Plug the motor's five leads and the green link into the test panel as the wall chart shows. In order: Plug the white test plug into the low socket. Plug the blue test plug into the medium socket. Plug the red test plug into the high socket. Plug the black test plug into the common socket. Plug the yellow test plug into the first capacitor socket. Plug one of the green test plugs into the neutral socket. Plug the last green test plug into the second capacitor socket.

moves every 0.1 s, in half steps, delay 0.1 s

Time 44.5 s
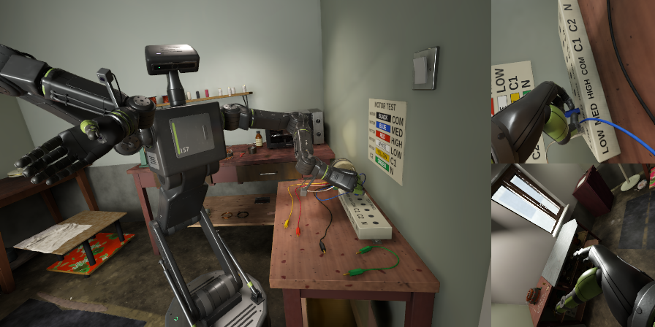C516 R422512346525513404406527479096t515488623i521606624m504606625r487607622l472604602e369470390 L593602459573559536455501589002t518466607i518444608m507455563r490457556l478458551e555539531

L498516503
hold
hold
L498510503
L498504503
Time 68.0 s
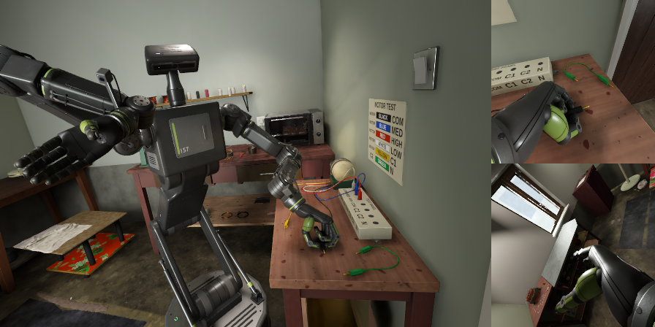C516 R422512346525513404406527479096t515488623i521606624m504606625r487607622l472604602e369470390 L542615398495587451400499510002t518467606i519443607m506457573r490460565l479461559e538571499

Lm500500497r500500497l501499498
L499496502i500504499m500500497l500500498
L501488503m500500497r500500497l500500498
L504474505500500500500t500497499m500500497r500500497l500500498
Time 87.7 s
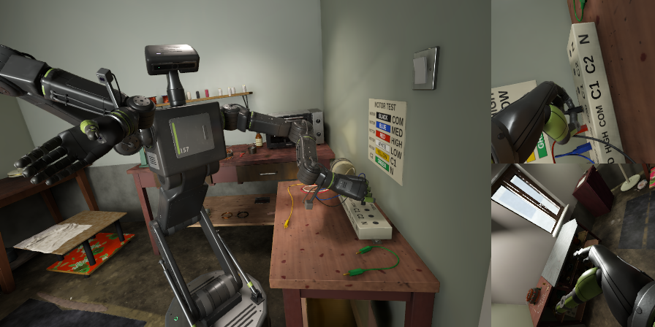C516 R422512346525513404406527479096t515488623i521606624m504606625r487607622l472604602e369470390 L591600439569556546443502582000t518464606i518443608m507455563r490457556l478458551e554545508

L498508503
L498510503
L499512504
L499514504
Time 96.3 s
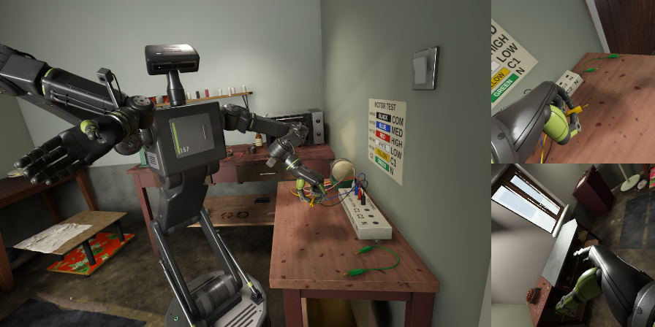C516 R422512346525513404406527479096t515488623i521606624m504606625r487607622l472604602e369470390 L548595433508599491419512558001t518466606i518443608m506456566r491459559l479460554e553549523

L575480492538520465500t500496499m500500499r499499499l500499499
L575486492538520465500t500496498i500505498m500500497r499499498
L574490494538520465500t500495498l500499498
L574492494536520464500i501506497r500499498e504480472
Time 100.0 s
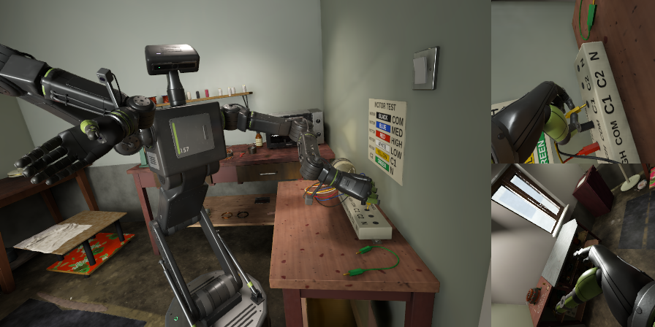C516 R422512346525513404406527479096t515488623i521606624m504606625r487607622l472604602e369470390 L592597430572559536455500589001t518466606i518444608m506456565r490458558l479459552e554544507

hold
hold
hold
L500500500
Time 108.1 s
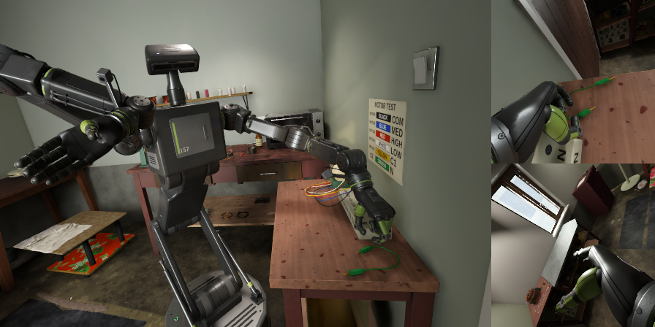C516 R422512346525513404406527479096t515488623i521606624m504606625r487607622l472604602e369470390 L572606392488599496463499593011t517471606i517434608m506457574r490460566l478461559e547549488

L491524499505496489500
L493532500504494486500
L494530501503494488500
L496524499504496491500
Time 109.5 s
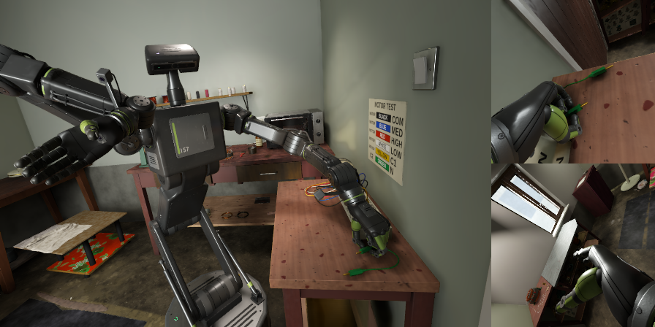C516 R422512346525513404406527479096t515488623i521606624m504606625r487607622l472604602e369470390 L571615391500600499459501591006t517468606i518438608m506457574r490460566l478461559e545553486

Lt500499500i500505500
Lt500502500i500500501
Lt500500499i500501499m500500499r500499499
Lt501497498i501503498m500500497r500500497l501499498
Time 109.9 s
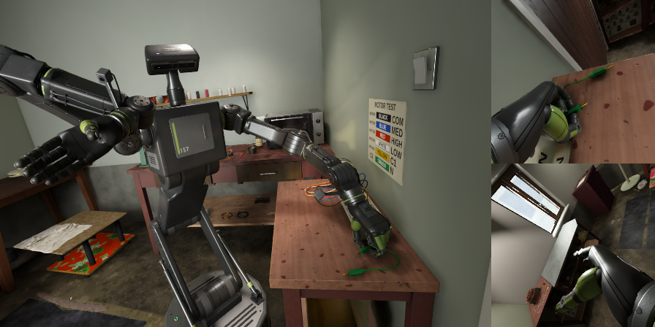C516 R422512346525513404406527479096t515488623i521606624m504606625r487607622l472604602e369470390 L571615391500600499459501591003t517467607i518442608m507457574r490460566l478461559e545553486

Lt501496498i501504498l501499497
Lt501495498i501506498m500500497r500500497
Lt500495498m500500497r500500497l501499498
Lm500500497r500500497l501500498
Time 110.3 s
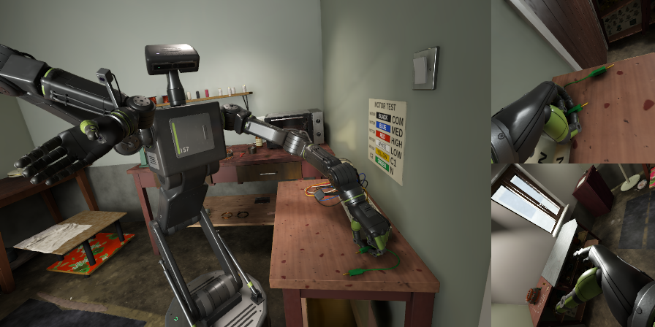C516 R422512346525513404406527479096t515488623i521606624m504606625r487607622l472604602e369470390 L571615391500600500459501591002t518466606i519442607m507456571r490460563l479461557e545553486

L499500502499500502500m500500497r500500497l500500498
L499500502497498505500t500497499i500503499m500500497r500500497l500500498
L498500499493494510500t500498499m500500497r500499498l500499498
L497500493489488519500t500499500i500502500m500499498
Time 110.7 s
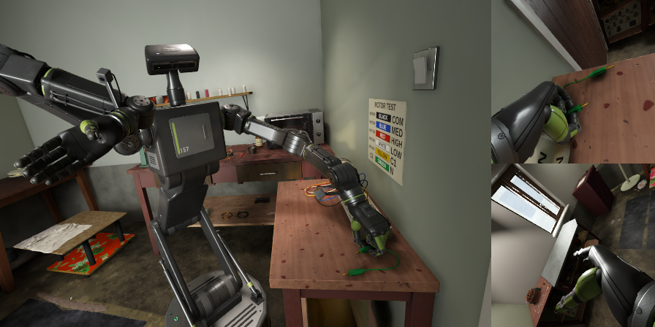C516 R422512346525513404406527479096t515488623i521606624m504606625r487607622l472604602e369470390 L571615391499600499459501591001t518466606i519443607m507456567r490460560l479460554e545553487

L496500488486484529500m500499500r500498500l500499500
L496500485481480536500m500500502r500499501l500500501
L494500487478480536500t500500499i500502499r500500502l500501502
L495500489478486533500m500501503l500501502
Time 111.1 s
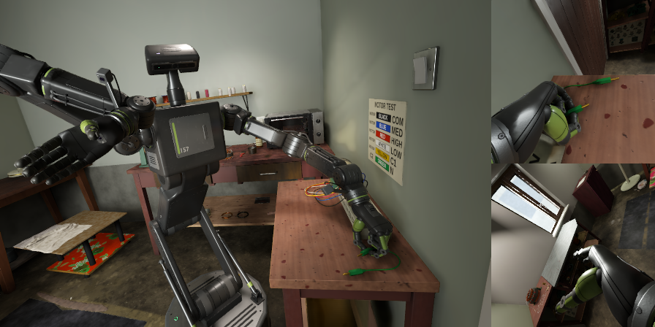C516 R422512346525513404406527479096t515488623i521606624m504606625r487607622l472604602e369470390 L570615388481597488449501586002t517466606i518442608m507456566r490458559l479459553e544555486

L497500493479490532500r500500502
L498498499485494523500t500500501m500500502l500500502
L499498502488498514500r500500502
L499496502m500500501
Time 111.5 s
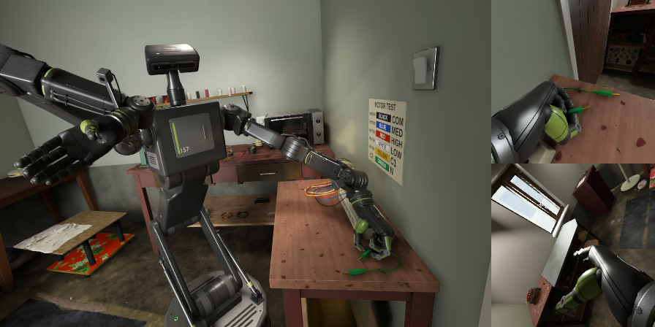C516 R422512346525513404406527479096t515488623i521606624m504606625r487607622l472604602e369470390 L569615386462588472442500581002t517467606i518442608m507457569r490459561l478460555e542559486

Lt500499500
Lm500500501
Lt500499499
Lt500498499i500502499
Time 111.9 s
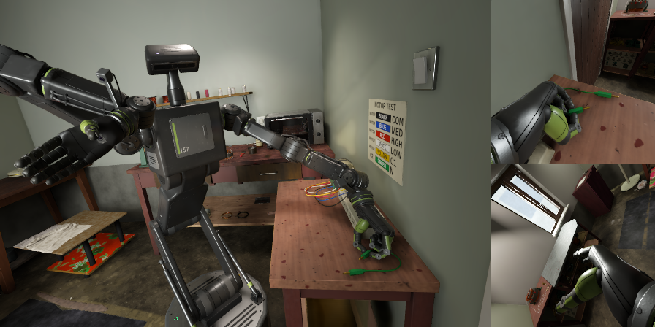C516 R422512346525513404406527479096t515488623i521606624m504606625r487607622l472604602e369470390 L569615386460587470442501581002t517467607i518443608m507457570r490459563l478460557e541560487

Lm500500499r500500499
L499500502t500498499i500503499l501500499
Lm500500498r500500498
Ll501500498
Lt500497499m500499498r499499498
Lt501496498i501504498m500499498l500499498
Lm500499498r500499498
hold
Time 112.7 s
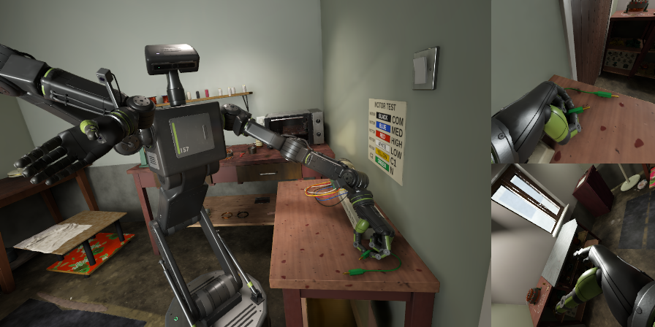C516 R422512346525513404406527479096t515488623i521606624m504606625r487607622l472604602e369470390 L569615386460587470442501581002t518466606i518443607m507456567r490458560l479460554e541560487

L499496502t500498499i500503499r500500499
L499486502t500497499
L501472503t500498499e513484509
L506452509501504491500
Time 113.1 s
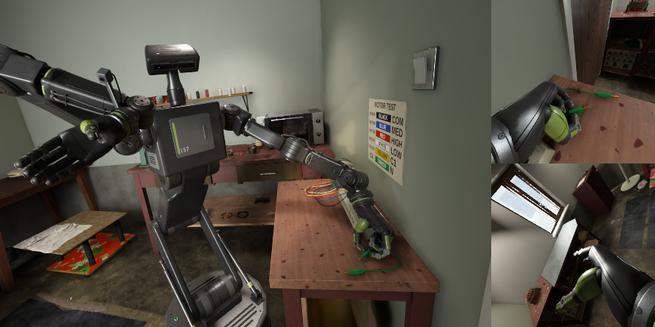C516 R422512346525513404406527479096t515488623i521606624m504606625r487607622l472604602e369470390 L569614386460587470442501581002t518466606i519443608m507455566r490458559l479459553e542560487

L509434516503508481500m500501501r500500501
L512434522508514467500t500497499
L516442527510518456500i501503498m499500500
L517454528513520451500t500496498i501504498m500499499r500500499
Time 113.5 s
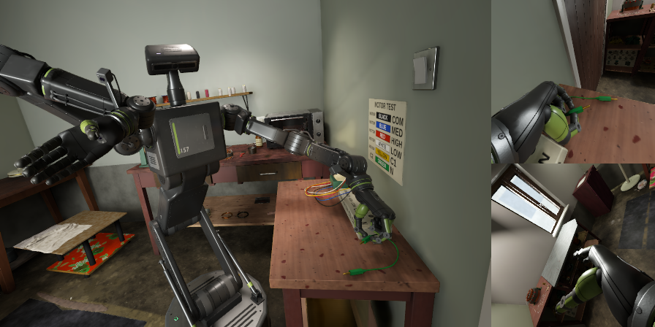C516 R422512346525513404406527479096t515488623i521606624m504606625r487607622l472604602e369470390 L571603389471592475447506585001t518466606i518443608m507456567r490458559l479459553e547553493

L516464527513522451500t500495498i501505498m500499498r500499498l500500499
L516470527512522450500m500500497l500499498
L514476529512522450500m500500497r500499498
L514478529512522450500t500494497i501506497
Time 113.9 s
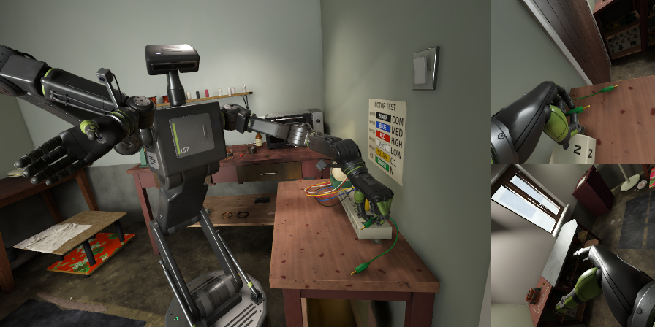C516 R422512346525513404406527479096t515488623i521606624m504606625r487607622l472604602e369470390 L576595395504599486465515593002t518466606i519443608m507455565r490458558l478459552e551548498

L516482530513522451500t500493497r500499498l500500499
L516486527513520451500
L517490525512520450500
L515492524512522450500
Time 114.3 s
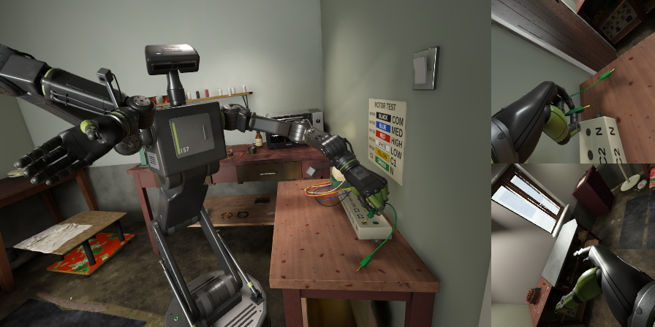C516 R422512346525513404406527479096t515488623i521606624m504606625r487607622l472604602e369470390 L580591401538592491487515598001t518466607i519443608m507455563r490457556l478458551e554545504

L515496524512522450500
L513500523511518454500e503498521
L513504520510516459500
L512508515509514465500
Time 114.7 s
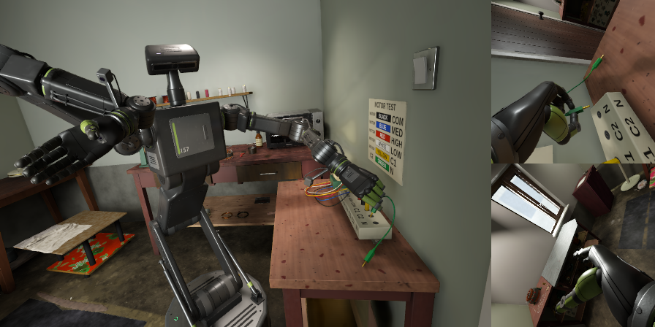C516 R422512346525513404406527479096t515488623i521606624m504606625r487607622l472604602e369470390 L585590406568573490507507600001t518466607i519443608m507455563r490457556l478458551e554545509

L509514511506512473500
L507516507503506485500
L507514504
L502508501
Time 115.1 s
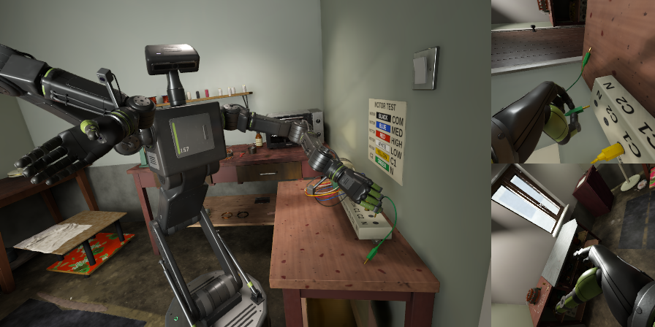C516 R422512346525513404406527479096t515488623i521606624m504606625r487607622l472604602e369470390 L588592408580559487516500599001t518466607i519443608m507455563r490457556l478458551e554547512

hold
L499498502
L499498502
hold
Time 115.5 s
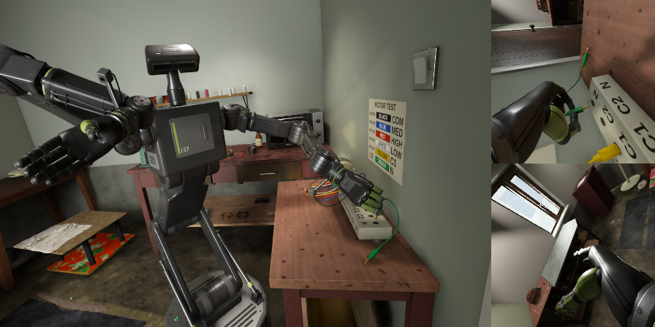C516 R422512346525513404406527479096t515488623i521606624m504606625r487607622l472604602e369470390 L588594408580559487516500599001t518466607i519443608m507455563r490457556l478458551e554547511

hold
L497500501
L496502499
L496502499
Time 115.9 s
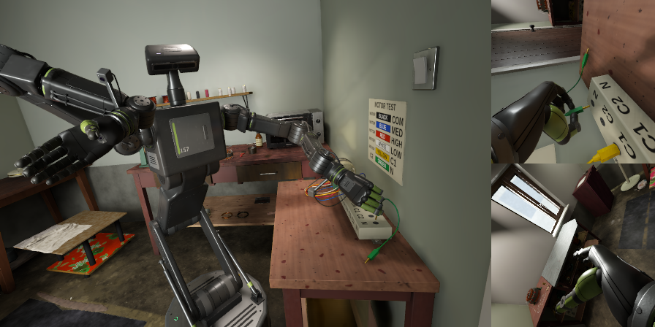C516 R422512346525513404406527479096t515488623i521606624m504606625r487607622l472604602e369470390 L588594408580559487516500599001t518466607i519443608m507455563r490457556l478458551e554547511

L496502499
L497504501
L499506502
L499506502
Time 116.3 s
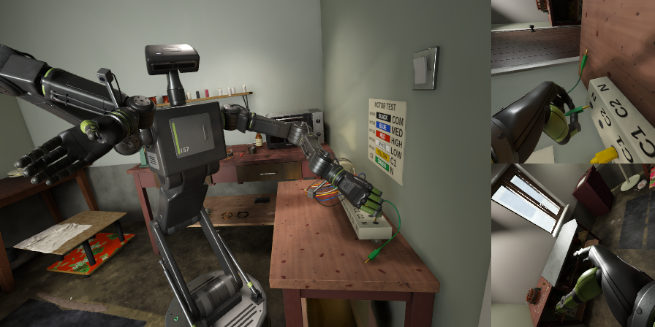C516 R422512346525513404406527479096t515488623i521606624m504606625r487607622l472604602e369470390 L587595407580559487516500599001t518466607i519443608m507455563r490457556l478458551e553548511

L499506502
hold
hold
L499496502
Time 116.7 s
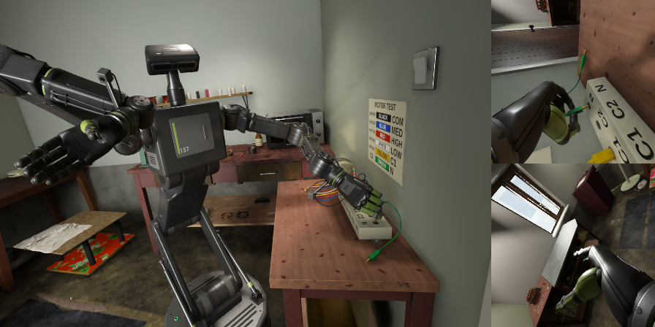C516 R422512346525513404406527479096t515488623i521606624m504606625r487607622l472604602e369470390 L587596407580559487516500599001t517466607i519443608m507455563r490457556l478458551e553549511

L500494500
L503492499
L504494498
L503500499
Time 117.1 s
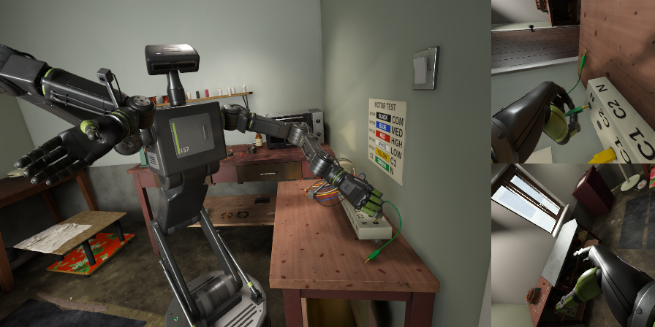C516 R422512346525513404406527479096t515488623i521606624m504606625r487607622l472604602e369470390 L588596407580559487516500599001t517466607i519443608m507455563r490457556l478458551e553549511

L500504500
L499504502
L499504502
hold
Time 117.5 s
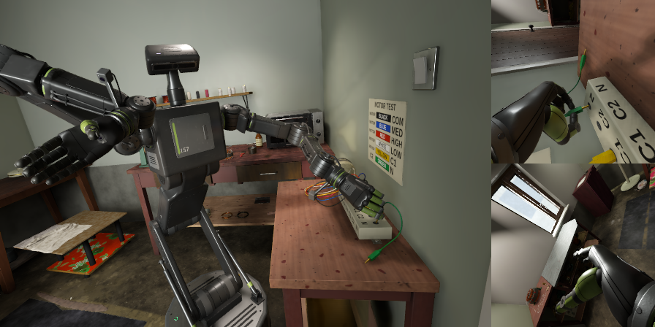C516 R422512346525513404406527479096t515488623i521606624m504606625r487607622l472604602e369470390 L588597407580559487516500599001t517466607i519443608m507455563r490457556l478458551e553549510

Lt502494497
hold
hold
L494498501
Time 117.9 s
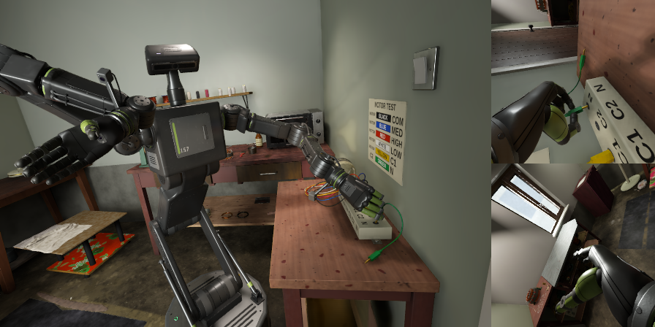C516 R422512346525513404406527479096t515488623i521606624m504606625r487607622l472604602e369470390 L588597407580559487516500599001t517466607i519444608m507455563r490457556l478458551e553549510

L489498502
L488498504
L489498502
L491498503
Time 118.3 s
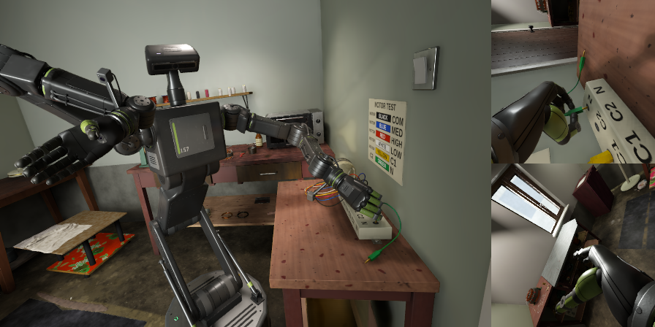C516 R422512346525513404406527479096t515488623i521606624m504606625r487607622l472604602e369470390 L587597407580559487516500599002t518466607i519444608m507455563r490457556l478458551e553550510

L489498502
hold
hold
hold
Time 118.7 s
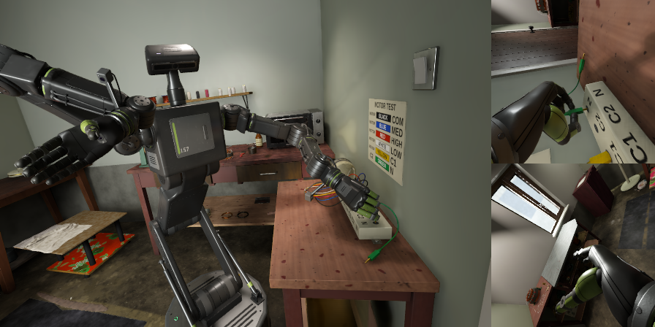C516 R422512346525513404406527479096t515488623i521606624m504606625r487607622l472604602e369470390 L585597407580559487516500599002t518466607i519443608m507455563r490457556l478458551e553550511

L498502503t501488494i502511494m500500501r500501501l501500501
L498506503t502482489i503516489
L498510503t502480487i504518487
L498512503i504519487
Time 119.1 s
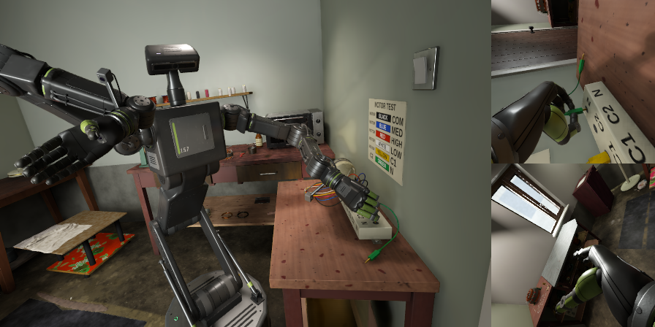C516 R422512346525513404406527479096t515488623i521606624m504606625r487607622l472604602e369470390 L585598407580559487516500599001t517466607i518443608m507455564r490457556l478458551e552550511

L497512505m500500499r499499499l500500499
L498510506t504479487
L499508504
hold
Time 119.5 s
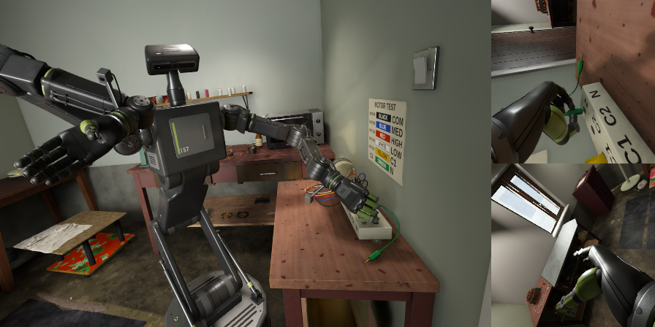C516 R422512346525513404406527479096t515488623i521606624m504606625r487607622l472604602e369470390 L585599407580558486516501599001t515466607i519444608m507455563r490457556l478458551e552551511

hold
L499508504
L499510504
L498512506
L498514506
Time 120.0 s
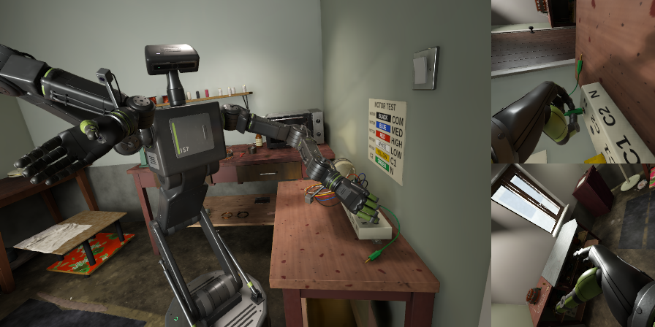C516 R422512346525513404406527479096t515488623i521606624m504606625r487607622l472604602e369470390 L585599407580558486516501599001t515466607i519444608m507455563r490457556l478458551e552551511

L498518506
L498518506
L498518506
L498516506
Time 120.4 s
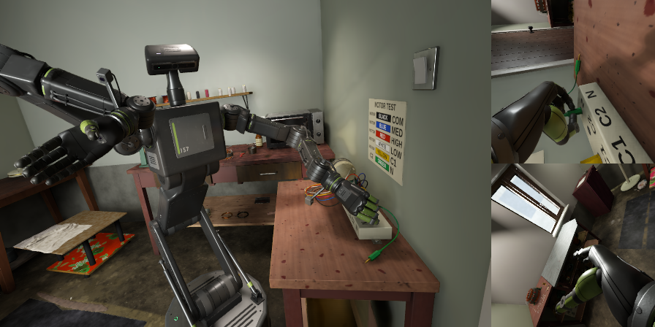C516 R422512346525513404406527479096t515488623i521606624m504606625r487607622l472604602e369470390 L585601407580558487516501599001t515466607i519444608m507455563r490457556l478458551e552552511

L498518506
hold
hold
L498512506
L498506503
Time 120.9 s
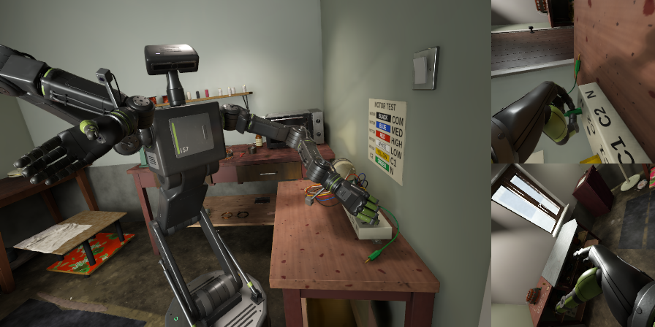C516 R422512346525513404406528479096t515488623i521606624m504606625r487607622l472604602e369470390 L585601407580558486516501599001t514466607i519444608m507455563r490457556l478458551e552552511

L498502503
L498498503
L498496503
hold
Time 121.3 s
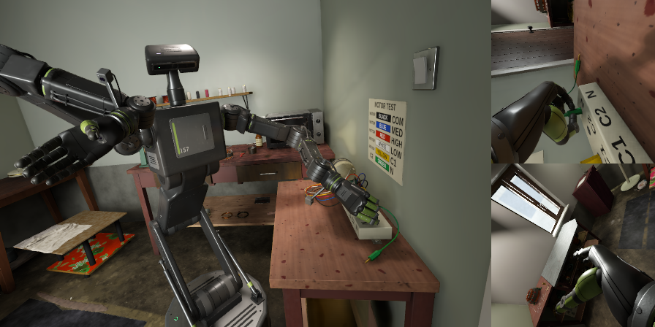C516 R422512346525513404406527479096t515488623i521606624m504606625r487607622l472604602e369470390 L585601407580559487516500599001t514466607i519444608m507455563r490457556l478458551e552552511

hold
L498490503
L498488503
L499488502
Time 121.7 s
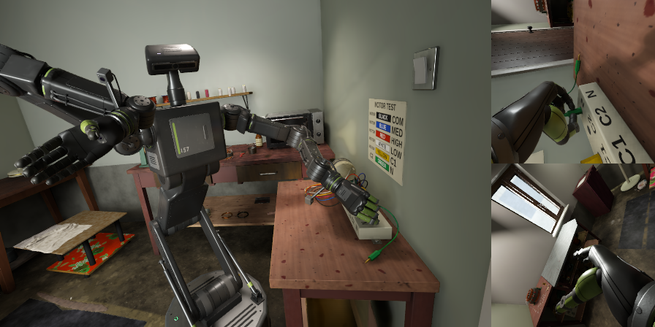C516 R422512346525513404406527479096t515488623i521606624m504606625r487607622l472604602e369470390 L585601408580559487516500599001t515466608i519444609m507455563r490457556l478458551e552552511

hold
hold
hold
L499496502t504481489i503517489
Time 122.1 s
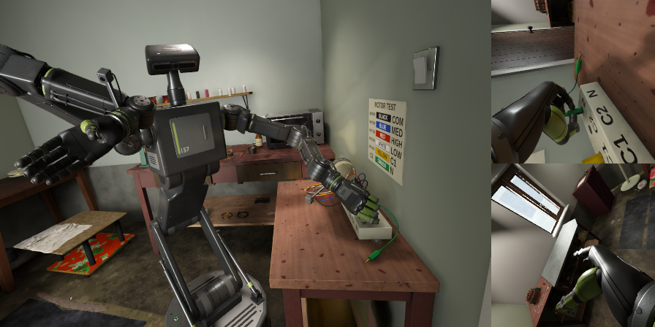C516 R422512346525513404406527479096t515488623i521606624m504606625r487607622l472604602e369470390 L585600408580559487516500599001t515466608i519444609m507455563r490457556l478458551e552552511

L499498502t502492496i501508496
Lt500501500i500499500
L496498502t500503500i500497500
L488494504t500505500i500495500
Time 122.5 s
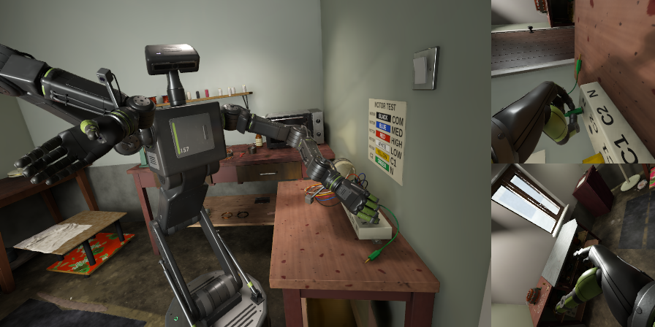C516 R422512346525513404406527479096t515488623i521606624m504606625r487607622l472604602e369470390 L585600408580559487516500599002t515466608i519443609m507455563r490457556l478458551e552552511

L477488502501500503500t501509500i499490499m500501504r500502503l500501503e503492499
L462482496499496509500t502505500i499493499m500502507r500501503e504488491
L454476486498492518500t502501499m500501509r500502506l501502506e503490481
L457476474497486534500
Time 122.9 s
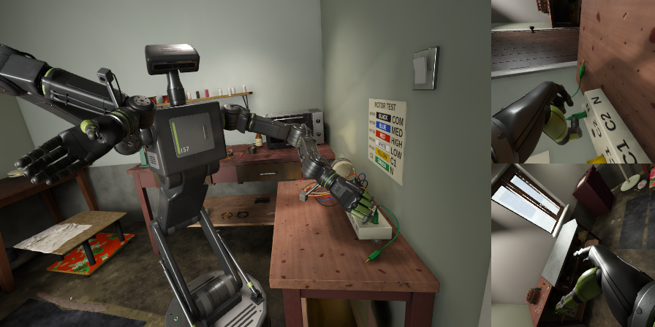C516 R422512346525513404406527479096t515488623i521606624m504606625r487607622l472604602e369470390 L579597407577562488514502599013t516474608i518434608m507457568r490458559l478459553e552550510

L468478465496482545500m500499504l500500503
L482484462496480550500r500500502l500500502
L490490460495480552500m500500502r500500502
L495494461495480552500r500500502l501501502
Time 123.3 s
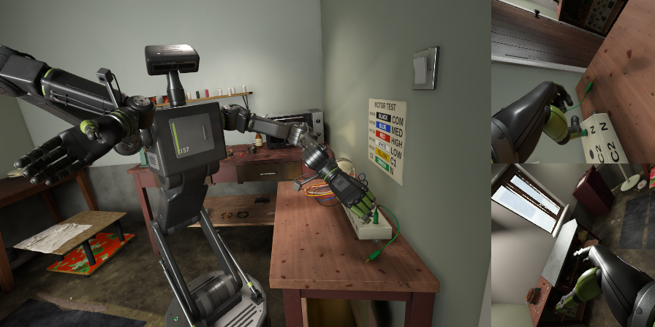C516 R422512346525513404406527479096t515488623i521606624m504606625r487607622l472604602e369470390 L573595399554584495499506600012t517472607i518434608m507456573r490459563l478460558e552548502

L498498460495480552500r500500502l501500501
L501500462495480552500l501500501
L503504463495480552500
L504512469495480547500r500501501
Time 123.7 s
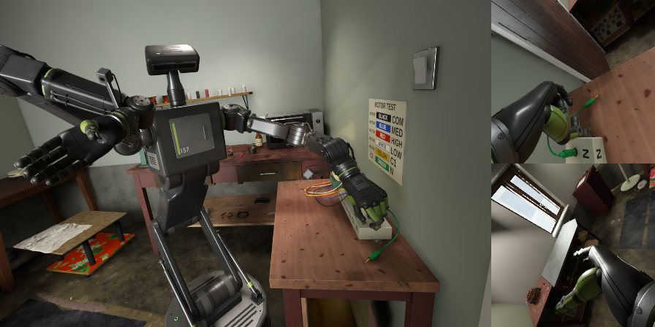C516 R422512346525513404406527479096t515488623i521606624m504606625r487607622l472604602e369470390 L572595391518598498480506598011t517472607i518434608m507457574r490459565l479461559e550547492

L504518476496482543500
L504524483497486534500
L504528491496490524500
L505524496497494512500
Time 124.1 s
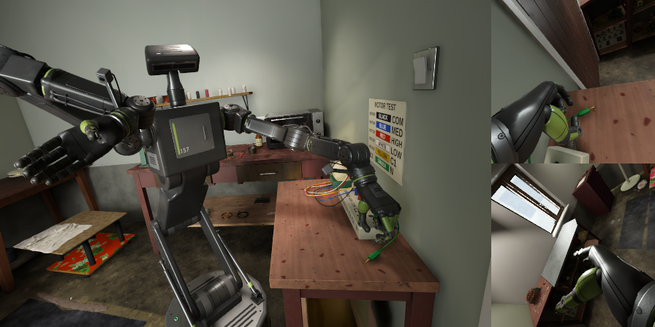C516 R422512346525513404406527479096t515488623i521606624m504606625r487607622l472604602e369470390 L572600385489599496468500595011t517472607i518434608m507457574r490460566l479461559e545548482

L506518502
L502508504500500500500
hold
L499498502
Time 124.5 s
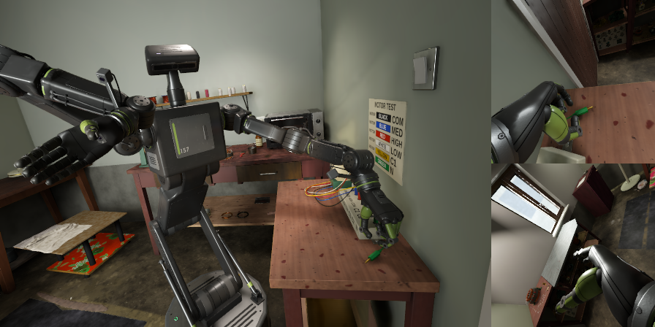C516 R422512346525513404406527479096t515488623i521606624m504606625r487607622l472604602e369470390 L572604385486599495466500594011t517472607i518434608m507457574r490460566l479461559e543549480

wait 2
L498504499500498500500
L495514497
L493526496501494498500
L494530494501492496500
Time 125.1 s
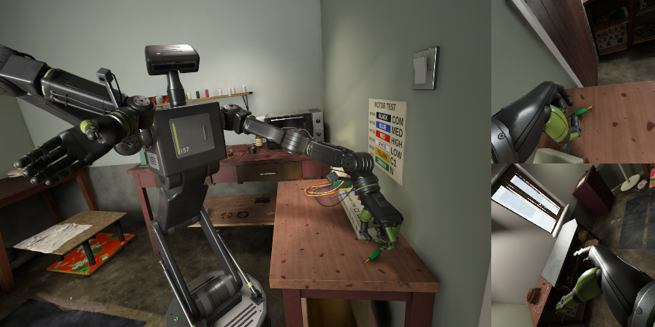C516 R422512346525513404406527479096t515488623i521606624m504606625r487607622l472604602e369470390 L572606384486599495465500594011t517472607i518434608m507457574r490460566l479461559e542550479

L498528496501494496500
L502524501501496496500
L502516504
L501508503
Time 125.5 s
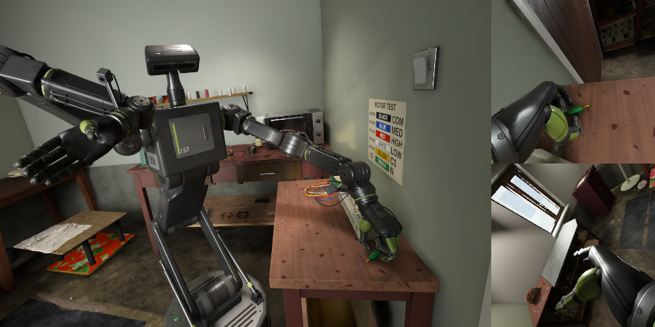C516 R422512346525513404406527479096t515488623i521606624m504606625r487607622l472604602e369470390 L572613383489599495461500592011t517472607i518434608m507457574r490460566l479461559e540552477

hold
hold
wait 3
L502496504
hold
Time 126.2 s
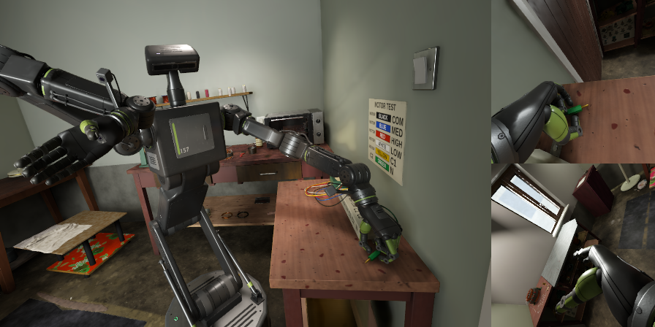C516 R422512346525513404406527479096t515488623i521606624m504606625r487607622l472604602e369470390 L572613383489599495461500592011t517472607i518434608m507457574r490460566l479461559e540553477

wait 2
Lt500495500i500505500
hold
Li500505500
Li500505500
